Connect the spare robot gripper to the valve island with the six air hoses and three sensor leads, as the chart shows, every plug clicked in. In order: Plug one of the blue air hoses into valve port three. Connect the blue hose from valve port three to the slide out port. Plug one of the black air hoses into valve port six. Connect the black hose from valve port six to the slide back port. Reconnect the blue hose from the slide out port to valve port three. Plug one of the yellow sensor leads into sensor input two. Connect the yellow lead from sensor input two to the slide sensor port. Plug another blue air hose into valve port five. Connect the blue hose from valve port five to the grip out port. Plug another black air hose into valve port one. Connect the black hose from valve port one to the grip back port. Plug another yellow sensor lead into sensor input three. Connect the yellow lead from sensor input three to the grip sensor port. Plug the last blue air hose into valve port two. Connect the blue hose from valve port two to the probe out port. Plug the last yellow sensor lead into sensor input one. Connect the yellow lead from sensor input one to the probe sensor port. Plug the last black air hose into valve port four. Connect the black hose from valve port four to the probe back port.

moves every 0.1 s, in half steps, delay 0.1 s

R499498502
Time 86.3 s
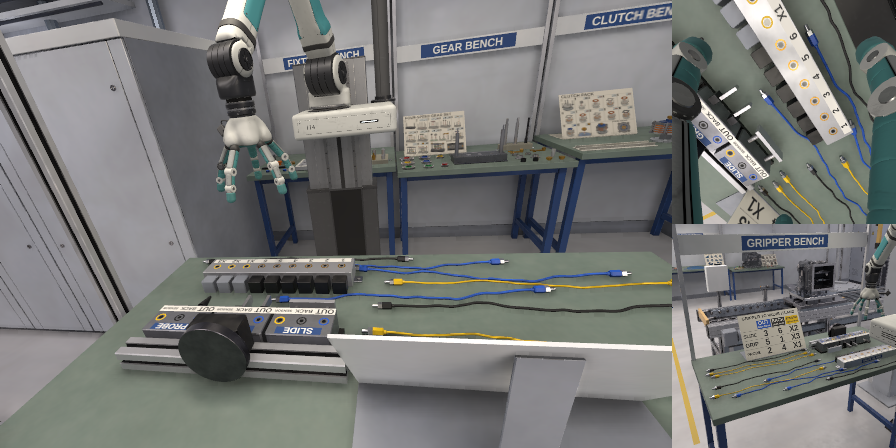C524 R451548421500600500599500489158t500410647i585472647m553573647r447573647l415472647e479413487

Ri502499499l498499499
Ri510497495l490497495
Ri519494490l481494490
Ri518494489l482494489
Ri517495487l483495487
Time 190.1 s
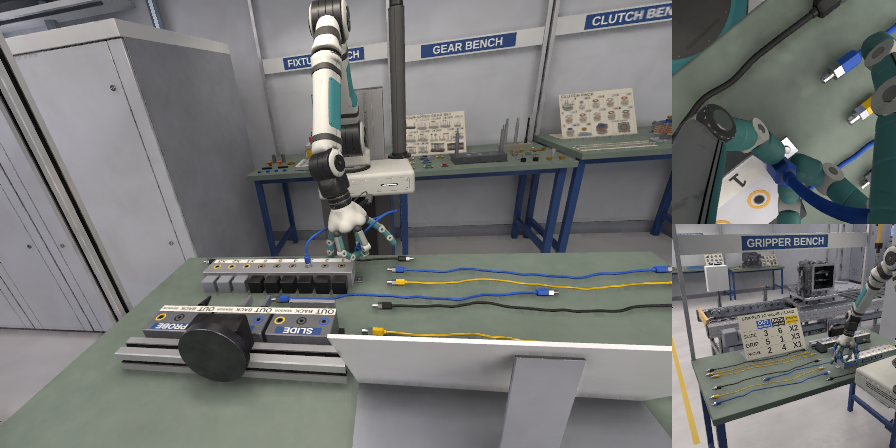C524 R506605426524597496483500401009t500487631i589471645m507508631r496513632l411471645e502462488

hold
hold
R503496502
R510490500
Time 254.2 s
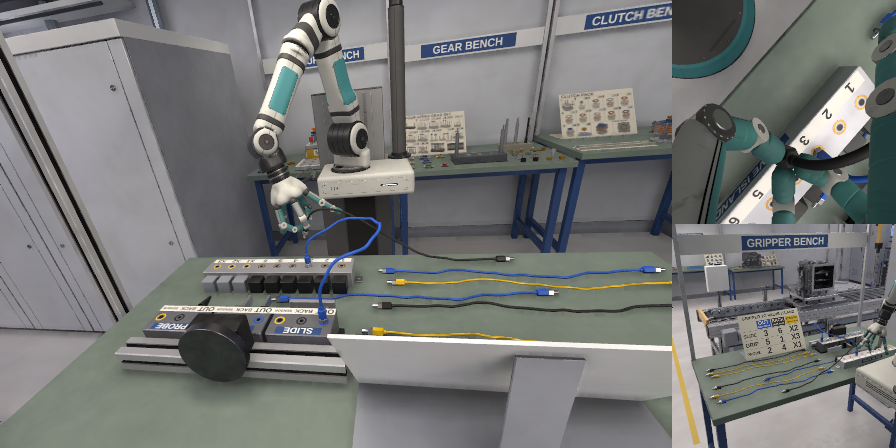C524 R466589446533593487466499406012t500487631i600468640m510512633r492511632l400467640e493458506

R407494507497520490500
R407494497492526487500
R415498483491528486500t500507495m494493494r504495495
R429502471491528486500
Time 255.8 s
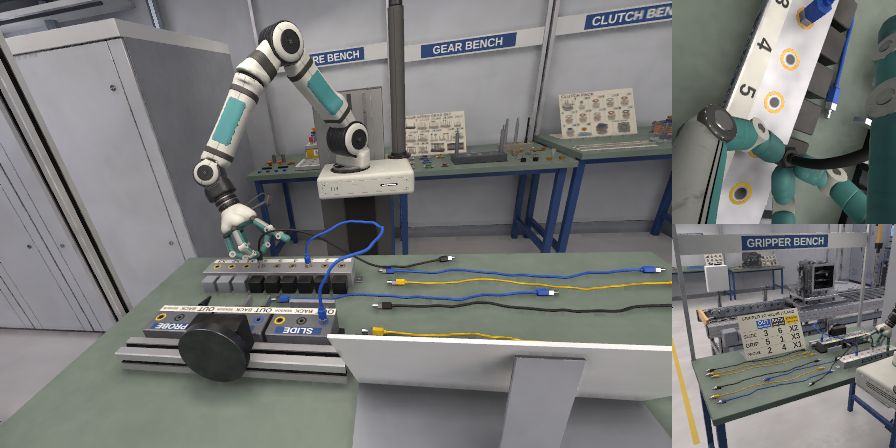C524 R439599428542585469440500420011t500487633i600468640m509512633r492510631l400467640e468471491

hold
hold
R502498501
R504498501
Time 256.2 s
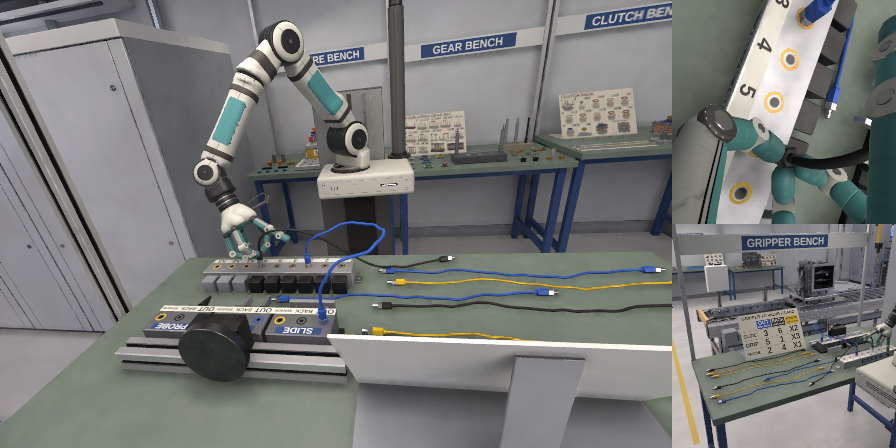C524 R439599428542585469440500420011t500487633i600468640m509512633r492510631l400467640e468471491

hold
hold
hold
R502494501
R502492501502500497500
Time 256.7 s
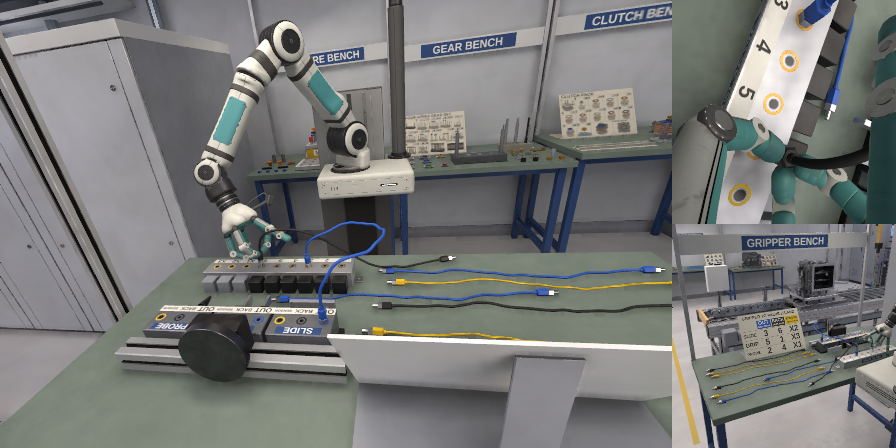C524 R440599428542585469440500420011t500487633i600468640m509512633r492510631l400467640e468471491

R507490500507500490500
R513492500514502485500
R516494499517502480500
R516496499517500480500
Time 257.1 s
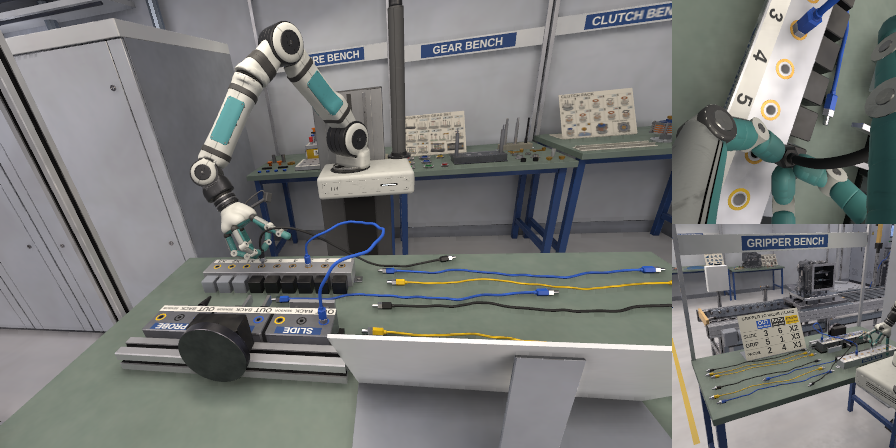C524 R442597428548584475439511421011t500487633i599468640m509512633r492510631l400467640e467473489

R512496501515500484500
R509498502511500488500
R504498501505500494500
hold
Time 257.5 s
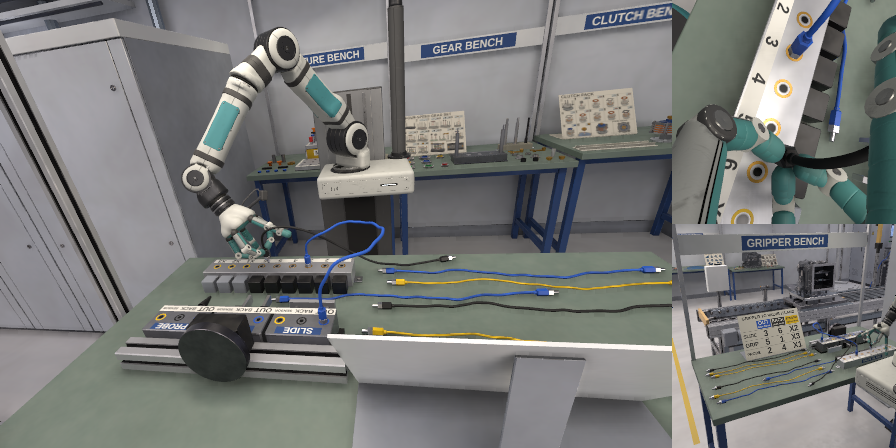C524 R444597428557580483441525423011t500487633i599468640m509512633r492510631l400467640e464476486

hold
hold
R495498504498500503500
R490500507495500504500
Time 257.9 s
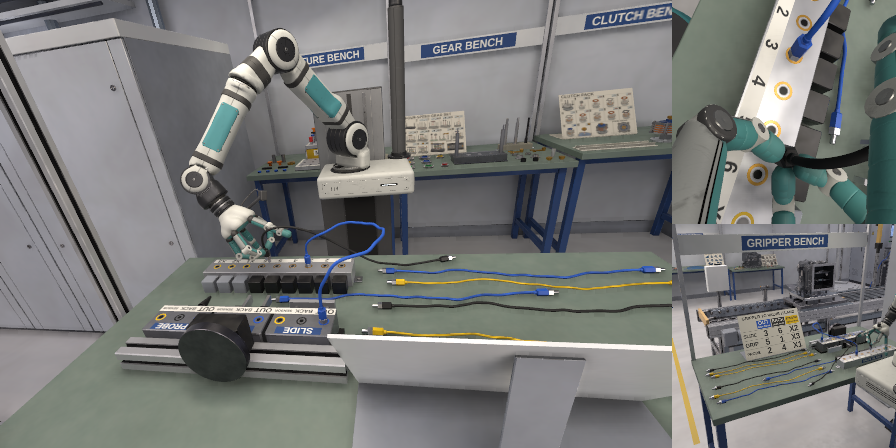C524 R444597428556581482441524423011t500487633i599468640m509512633r492510631l400467640e464476486

R484500511492500507500
R480502510490500510500
R481502508491500508500
R487502508495500506500
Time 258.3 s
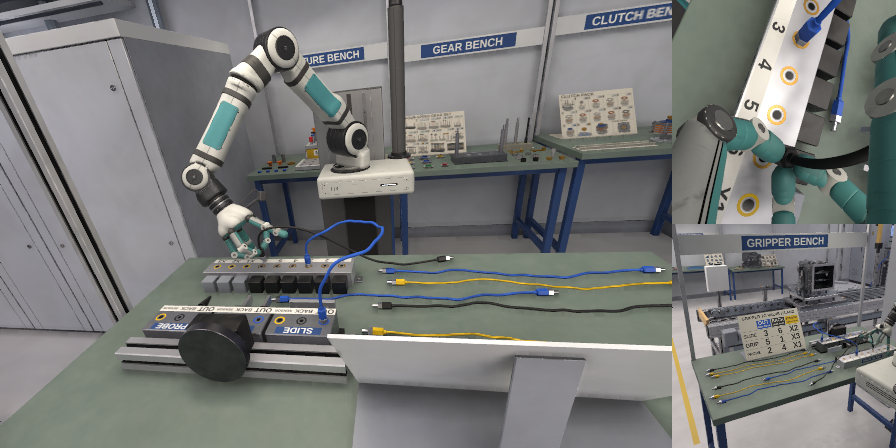C524 R440598429552582477440516421011t500487633i599468640m509512633r492510631l400467640e464475488

R494504505496500505500
R498508503
R500510503
R502506501
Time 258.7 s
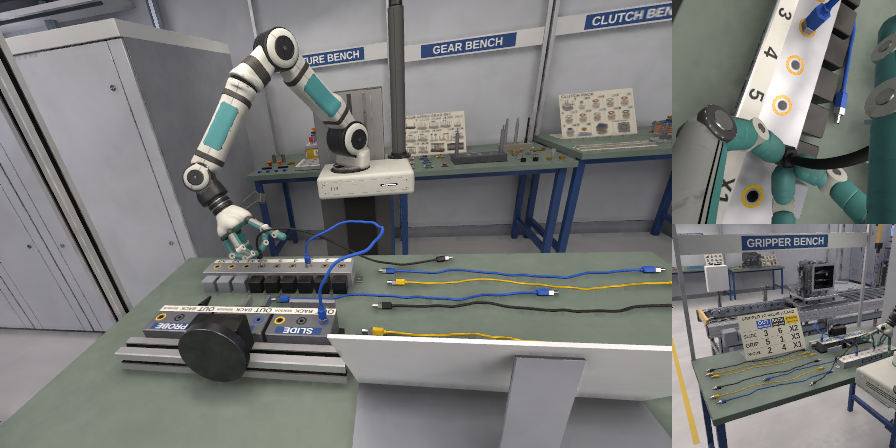C524 R438600430550583476440514421011t500487633i599468640m509512633r492510631l400467640e464475488

R500502503
R500502503
R499502504
Rm494492494
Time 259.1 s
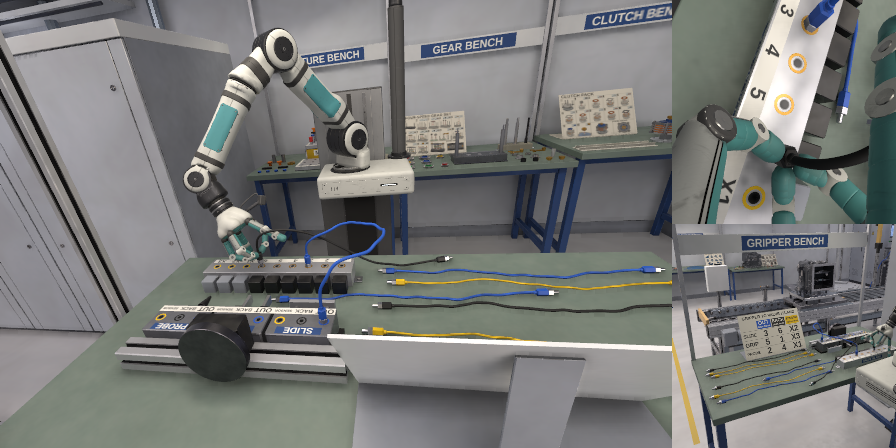C524 R438600430550583476440514421011t500487633i599468640m509512633r492510631l400467640e463475488

R500502503t500509493m493492493r505494495
Rt500511492m493491492r506493494
R502502501t500511491m493490491
hold
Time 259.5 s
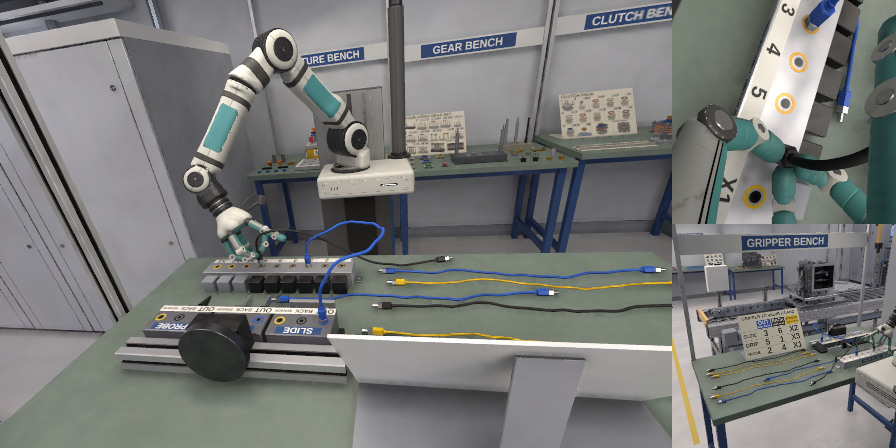C524 R438600430550583476440514421011t500487633i599468640m509512633r493510631l400467640e463475488

hold
hold
hold
hold
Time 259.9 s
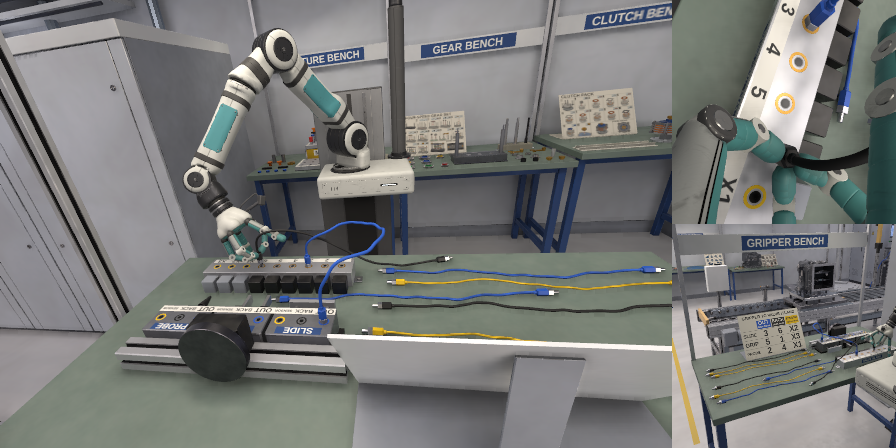C524 R438601430550583476440514421011t500487632i599468640m509512633r493510631l400467640e463476488

hold
hold
hold
R502502501
R502504501
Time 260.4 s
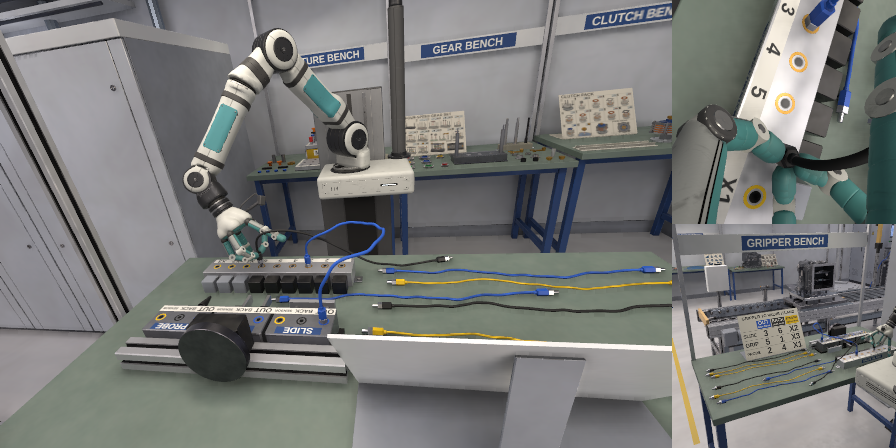C524 R438601430550583476440514421011t500487632i599468640m509511633r493510631l400467640e463476488

hold
hold
R503500502
hold
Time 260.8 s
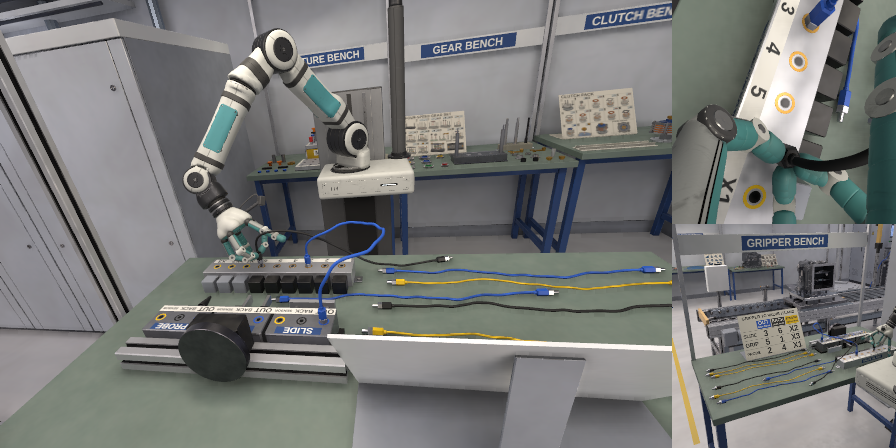C524 R438601430550583476440514421011t500487632i599468640m510511633r493510631l400467640e463476488

hold
R500498500
R499496502
R500500503t500508494m493493494r504495496
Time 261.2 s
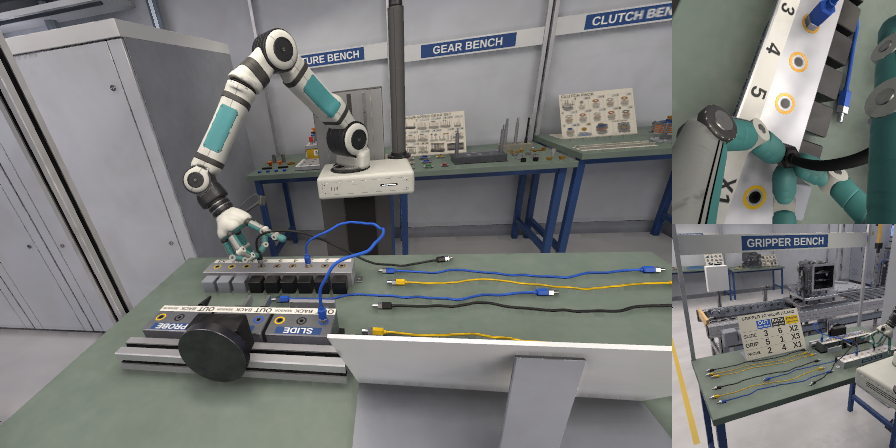C524 R438601430550583476440514421010t500487632i599468640m510511633r493510631l400467640e463476488

R502502501t500507495r503495497
R502504501t500508494
Rt500509493m493492493r504494496
R500504503t500510492m492491492r505493495
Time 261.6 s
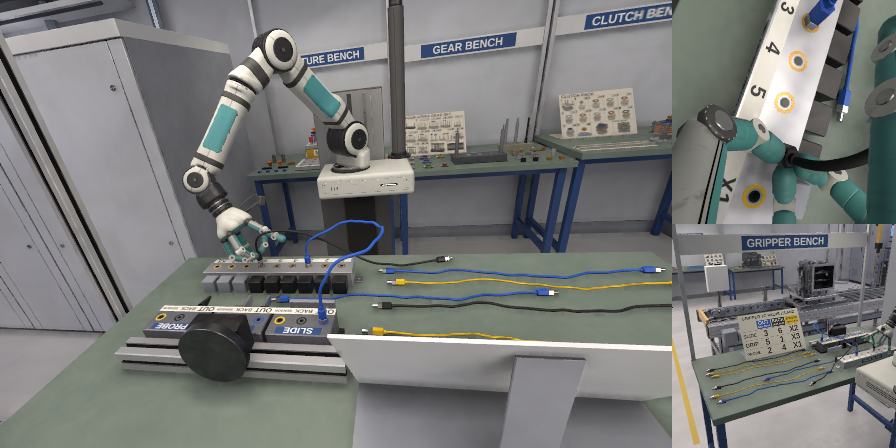C524 R438601430550583476440514421010t500487632i599468640m509511633r493510631l400467640e463476488

R501500506
R504500505
R505500504t500511492
R506498502
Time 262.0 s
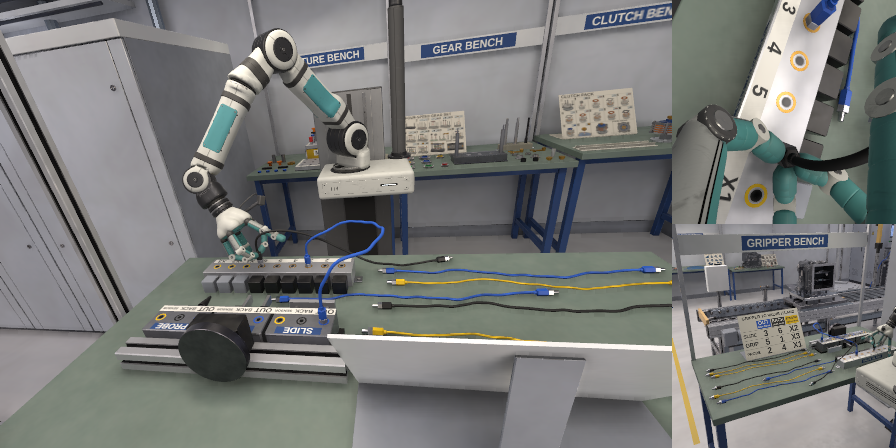C524 R438601430550583476440513421010t500487632i599468640m510511633r494510631l400467640e463475488

R506498502
R504502501t500510492
Rt500508493m493492493r503494496
R503504502t500510492r504494495
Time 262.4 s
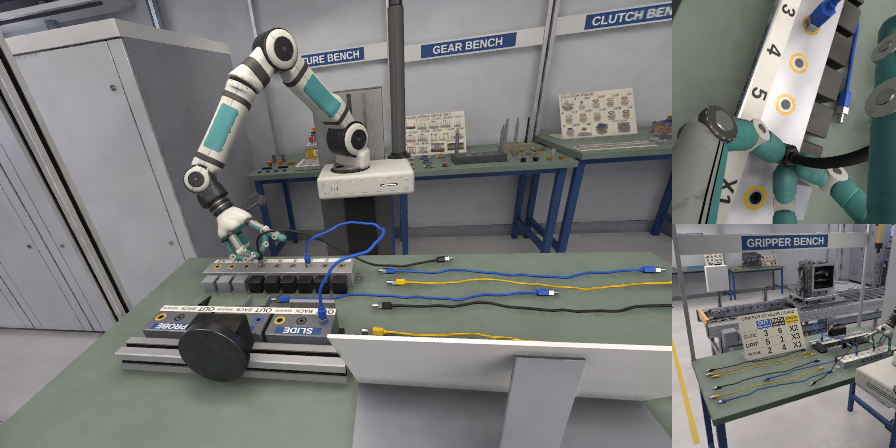C524 R438601430550583476440513421010t500487633i599468640m510511633r494510631l400467640e463475488

Rm492491492r505493495
R502500501t500511491m491490491r505492494
R503500500
R504500498
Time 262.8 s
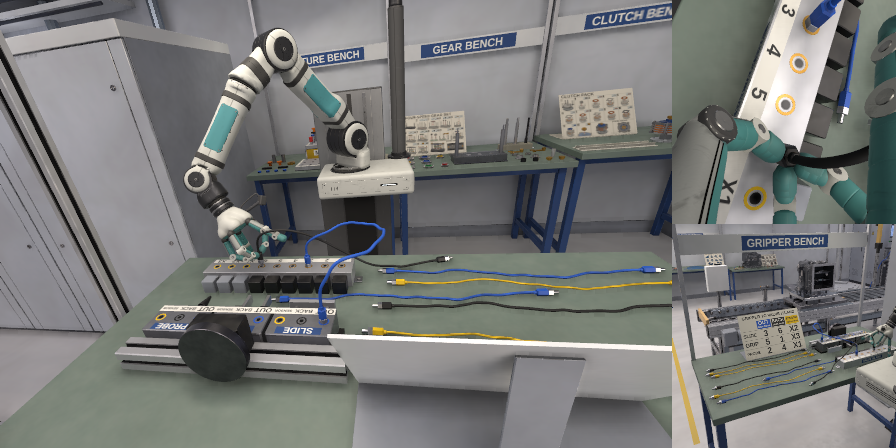C524 R438600430550583476440514421010t500487633i599468640m509511633r494510631l400467640e463475488

R501498498
hold
R500500500t500509493m493492493r504494496
R500502500t500508494m494493494r503495497
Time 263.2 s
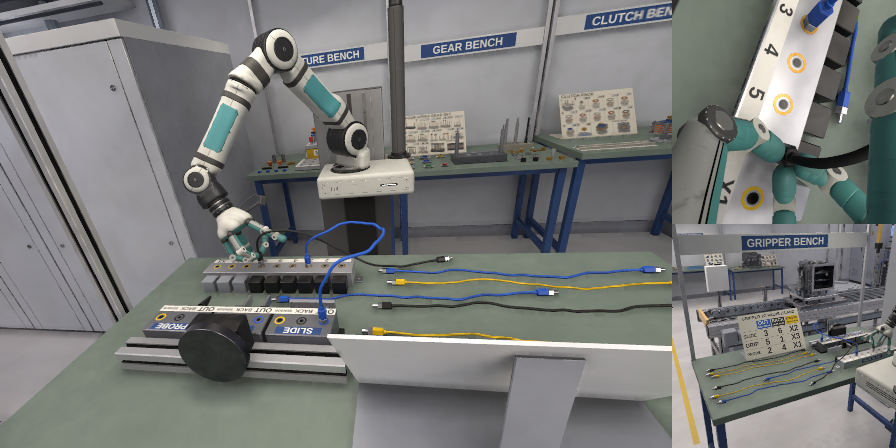C524 R438601429550583476440514421010t500487633i599468640m509511633r493510631l400467640e463476488

hold
R502502501t500509493m493492493r504494496
R503504502r503495496
Rr504494496
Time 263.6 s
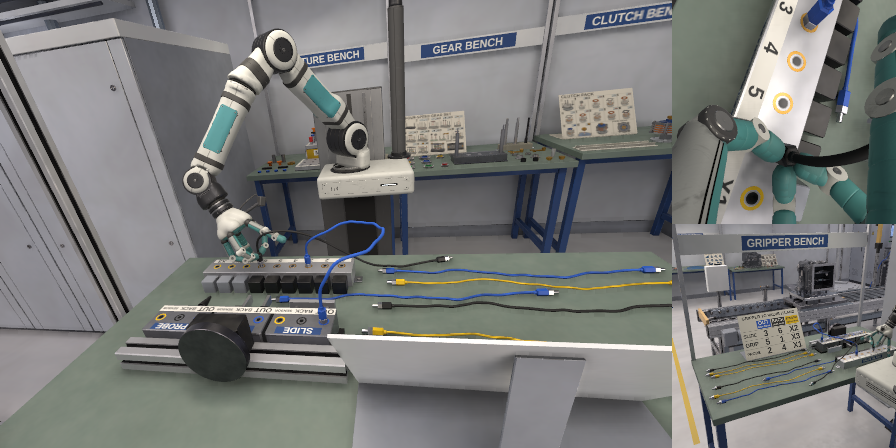C524 R438601429550583476440514421010t500487633i599468640m509512634r494509631l400467640e463476488

R500504503t500511492m492491492r505493495
Rt500512490m491490490r505492494
R502504501m491490491
R502506501
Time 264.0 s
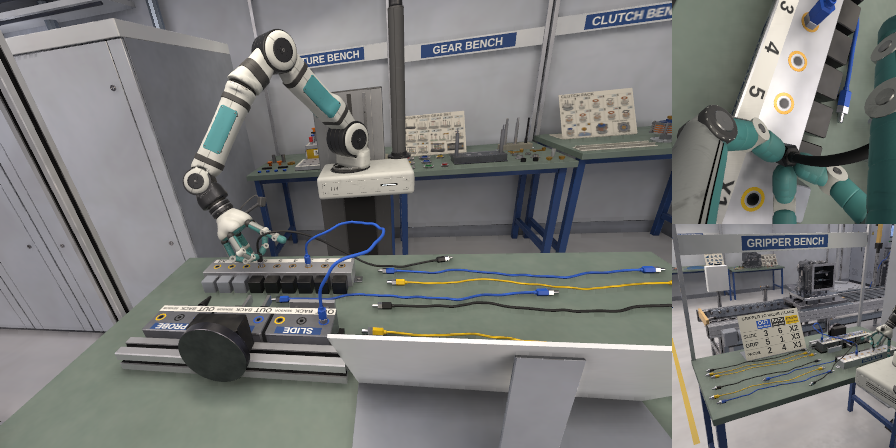C524 R438601429550583476440514421010t500487633i599468640m510512634r494509631l400467640e463476488

hold
R502506501
hold
hold
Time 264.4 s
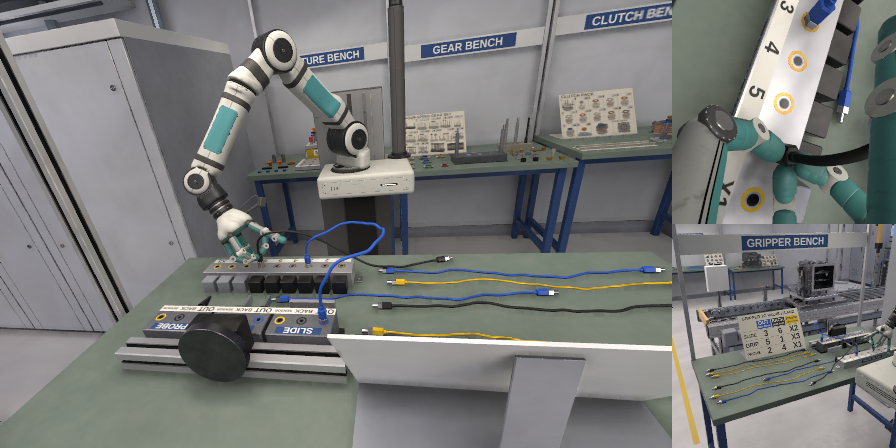C524 R438602429550583476440514421010t500487633i599468640m510512634r494509631l400467640e463476487

hold
R500504503
R502502501
R503500500
hold
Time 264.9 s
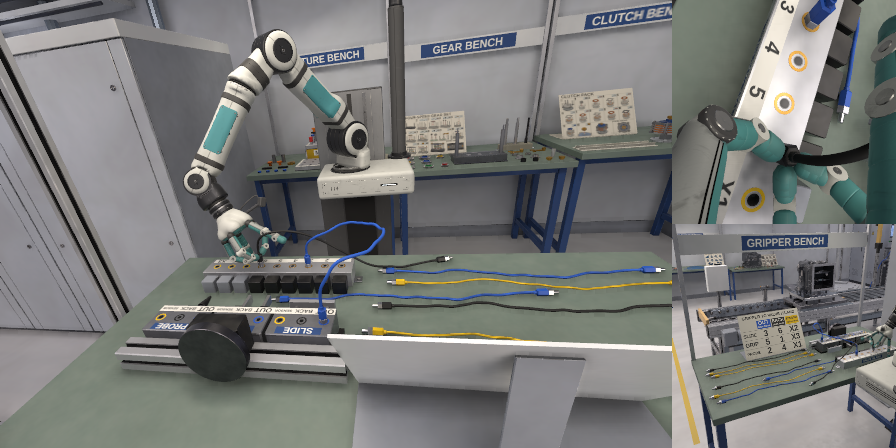C524 R438601429550583476440514421011t500487633i599468640m510512634r494509631l400467640e463476487

R499498502
hold
R500498503t500511491m492490491r505493495
R503496502t500509493m493492493r504494496
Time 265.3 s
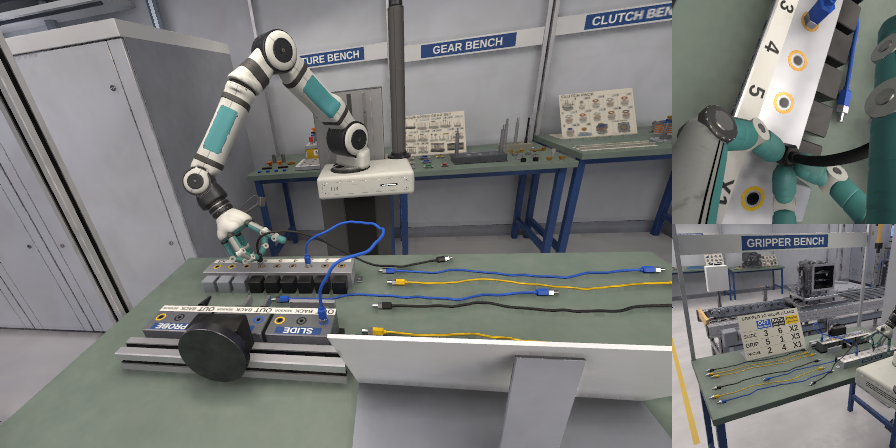C524 R438601429550583476440514421011t500487633i599468640m509512634r494509631l400467640e463476488

R502498504r503495496
R502502504
Rr504494496
R502504501t500511492m492491492
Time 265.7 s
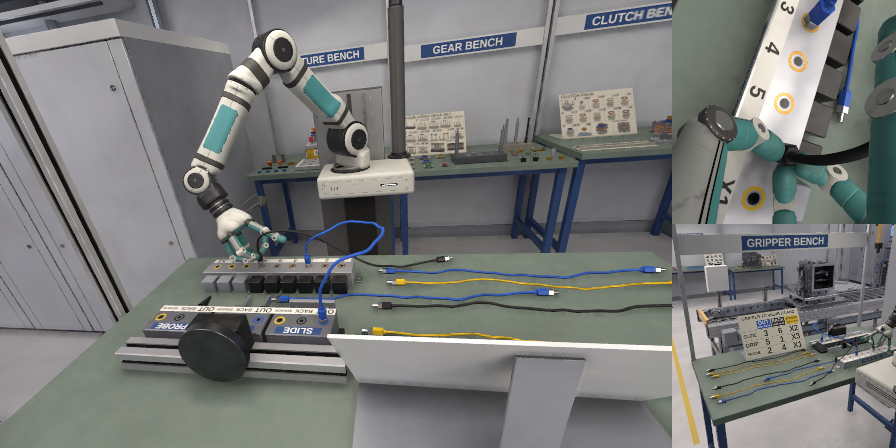C524 R438601430550583476440513421010t500487633i599468640m510512634r494509631l400467640e463476488

Rt500512491m491490491r505493495
R503500502t500512490r505492494
hold
R504500501
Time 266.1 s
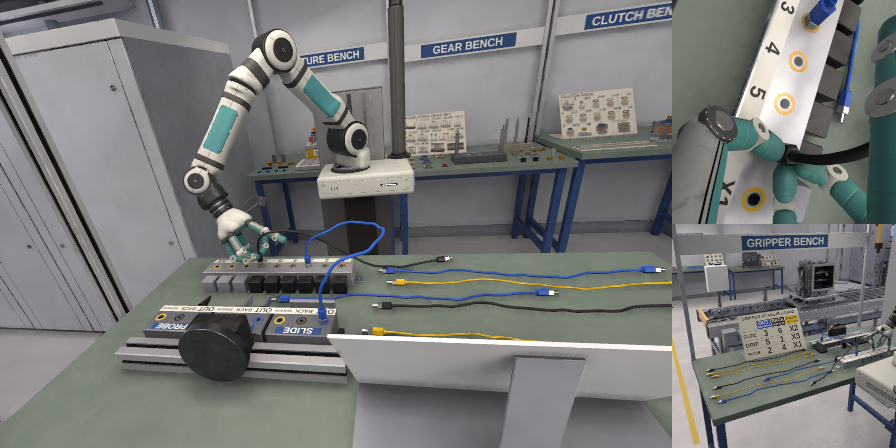C524 R438601430550583476440514421010t500487634i599468640m510511634r494509631l400467640e463476488

R506498499
R504498498
Rr504493495
R503502500t500509493m493492493r503495497
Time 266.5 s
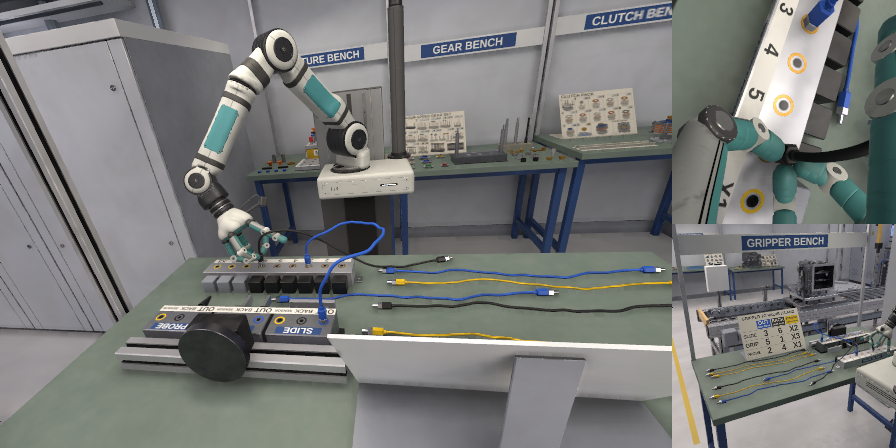C524 R439601429550583476440514421010t500487634i599468640m510511634r494509631l400467640e463476488

hold
R502504501t500510492m492491492r504494496
Rt500511491m492490491r504493495
R500502500t500513489m491490490r505493494
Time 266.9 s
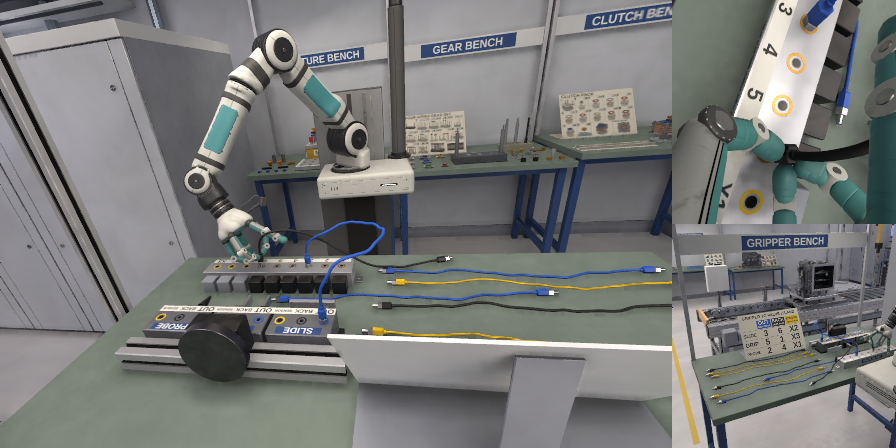C524 R439601429550583476440514421010t500487634i599468640m510511634r494509630l400467640e463476487

R498500499t500513490
R499500502
R497498500
R496498499
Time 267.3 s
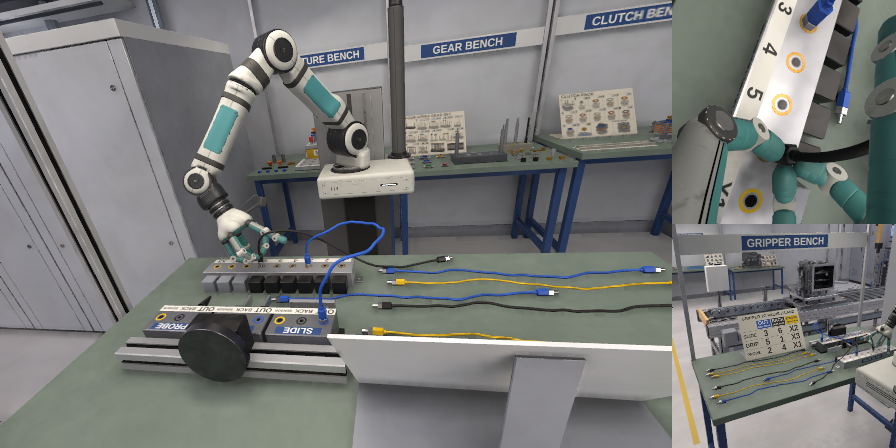C524 R438601429550583476440514421010t500487634i599468640m509512634r494509630l400467640e463476487

hold
R498496503
hold
R500500503t500512490m492490491r505494495
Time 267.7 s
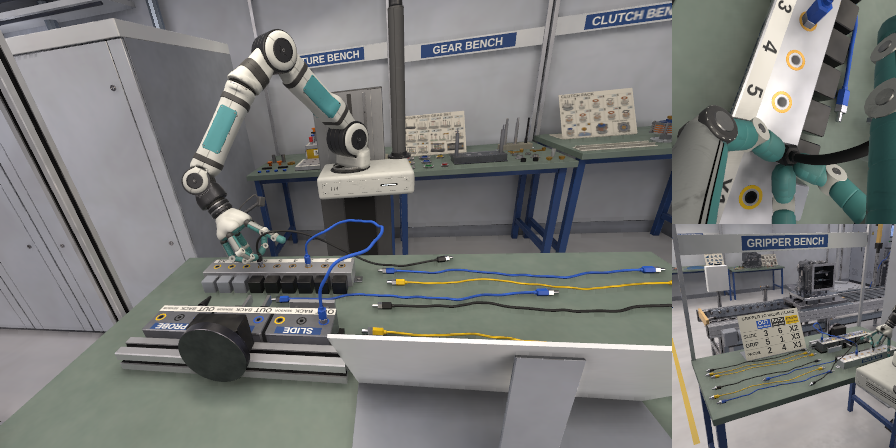C524 R438601429550583476440514421010t500487634i599468641m509512634r494508630l400467640e463476488

R500502503t500509493m494492493r504496497
R500504503t500510492m493491492r504495497
Rt500511491m492490491r504494496
Rt500512490r505493495
